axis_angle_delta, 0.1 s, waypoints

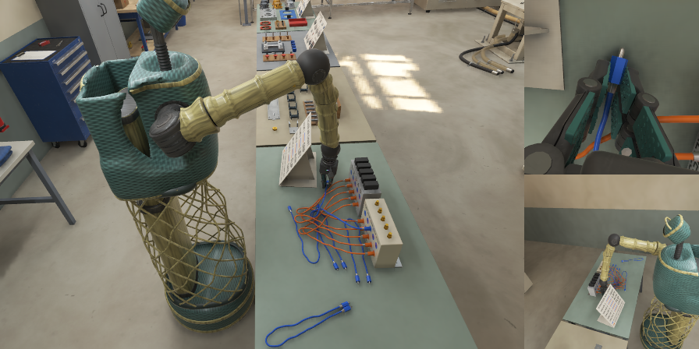R 700 0 24, 3 7 -100, 92 -40 0, 14. Base. Camera 307 -1196 1141, 4 76 -65, 99 -10 -5

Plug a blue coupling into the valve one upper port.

position: 0.0 0.0 -0.6; rotation: -0.91 -0.39 0.15 0.1; gripper: 1.1
base: 0.0 0.0 0.0
